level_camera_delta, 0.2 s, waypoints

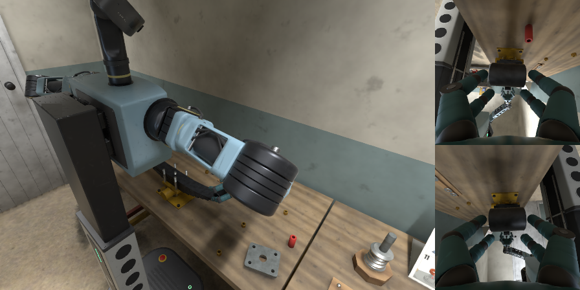R 17 553 598, -62 62 48, -64 -5 -77, 65, tips 19 -41 131, 19 40 131, -19 31 130, -19 -31 130. L -364 553 928, 56 62 -54, 66 5 75, 64, tips 19 41 131, 19 -39 131, -19 -31 130, -19 31 130. Base. Camera 740, 1 52 85, 100 -2 0

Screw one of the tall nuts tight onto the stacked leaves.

R500500500500500500499t500502500i500500500m500507501r500493501 L500500500500500500499t500498500i500498500m500491502r500509501 B500500500
